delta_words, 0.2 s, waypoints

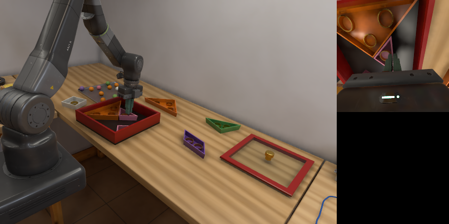R -138 501 1004, -5 99 -9, 63 10 77, 2. Base. Camera 538, 4 44 90, 100 -9 0

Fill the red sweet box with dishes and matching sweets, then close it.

R right 0 tipaway 0 open 15 B500500500
